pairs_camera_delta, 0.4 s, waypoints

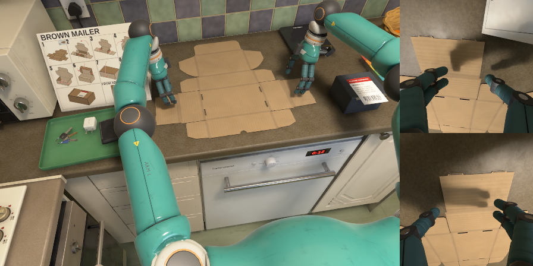R 331 -187 930, -15 67 73, 14 74 -66, 96, tips 0 -57 146, 12 56 147, -12 56 147. L -104 -138 919, 26 62 74, -14 -73 67, 66, tips 0 42 145, 12 -40 147, -12 -40 147. Base. Camera 1617, -5 -62 -79

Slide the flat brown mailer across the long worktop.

R: position x=-1 y=+15 z=+18 rotation rx=+0.0 ry=-0.1 rz=+0.0 grip=-1 thumb thumb_x=+0 thumb_y=+0 thumb_z=+0 index index_x=+0 index_y=+0 index_z=+1 middle middle_x=+0 middle_y=+0 middle_z=+1 | L: position x=+2 y=+17 z=+19 rotation rx=+0.1 ry=+0.1 rz=-0.1 grip=+1 thumb thumb_x=+0 thumb_y=+0 thumb_z=+0 index index_x=+0 index_y=+0 index_z=+0 middle middle_x=+0 middle_y=+0 middle_z=+0 | base forward=+0 left=+0 turn_left=+0.0
